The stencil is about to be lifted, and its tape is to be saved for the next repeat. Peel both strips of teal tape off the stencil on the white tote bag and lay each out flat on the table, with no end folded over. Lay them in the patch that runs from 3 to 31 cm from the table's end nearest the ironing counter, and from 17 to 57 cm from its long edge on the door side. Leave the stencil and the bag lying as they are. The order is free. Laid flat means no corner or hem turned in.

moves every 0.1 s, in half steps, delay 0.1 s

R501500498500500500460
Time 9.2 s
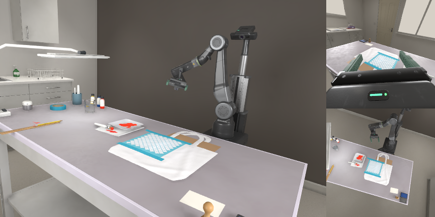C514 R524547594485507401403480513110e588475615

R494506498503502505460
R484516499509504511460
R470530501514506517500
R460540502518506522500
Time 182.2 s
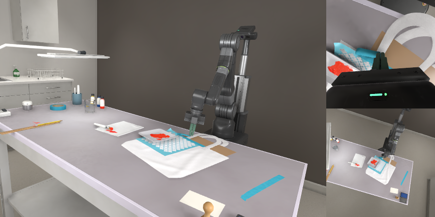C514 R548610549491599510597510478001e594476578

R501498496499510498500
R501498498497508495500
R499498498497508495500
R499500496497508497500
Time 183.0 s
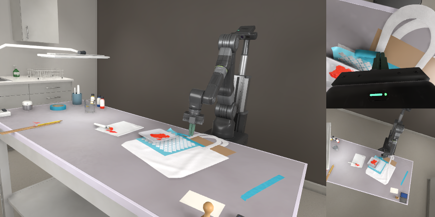C514 R547610547497600507594505465001e592477577

R499498496497506497500
R501500498499506498500
R500500500499506498500
R501500498499506498500
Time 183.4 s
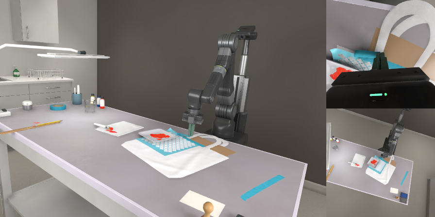C514 R547610547500600506592503460001e591477577

R501500498496506499500
R501500498496506499500
R500500500497506497500
R501500498499506498500
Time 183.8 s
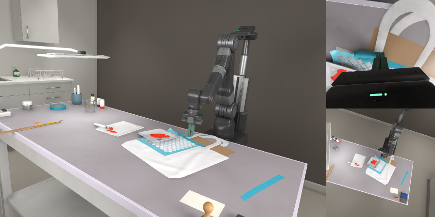C514 R547610546501600504590501457001e591477577

R499500498499506498500
R501500498498506499500
R501500498496506499500
R501500498497506497500
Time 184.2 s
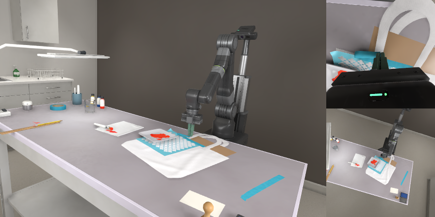C514 R547610546502600502588499452001e590477577

hold
R499500498498504499500
R501500498498506499500
R501500498497508497500
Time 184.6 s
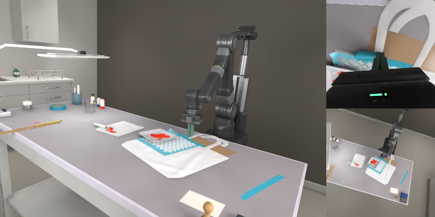C514 R546610545503600500586497449001e589477577

R501500498497506497500
R501500498499506498500
R501500498499506498500
R501500498496506499500
